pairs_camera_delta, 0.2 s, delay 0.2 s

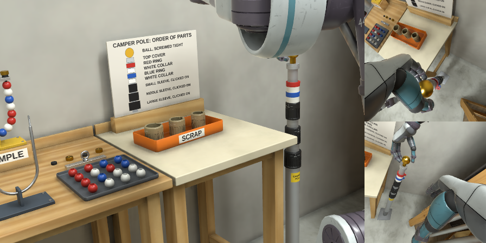R 638 -276 1476, 7 96 28, -18 -27 95, 119, tips 21 -14 152, 30 130 154, 6 130 155. L 411 -267 1707, 56 77 31, 81 -58 -3, 61, tips 21 -17 153, 29 -98 154, 6 -98 155. Camera 1367, -7 -96 -29

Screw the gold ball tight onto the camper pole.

R: position x=+0 y=+0 z=+0 thumb thumb_x=+0 thumb_y=+0 thumb_z=+0 index index_x=+0 index_y=+0 index_z=+0 | L: position x=-2 y=-3 z=-1 rotation rx=+0.0 ry=+0.1 rz=+0.0 grip=-21 thumb thumb_x=+0 thumb_y=-13 thumb_z=+0 index index_x=+0 index_y=+12 index_z=+0 middle middle_x=+0 middle_y=+7 middle_z=+0
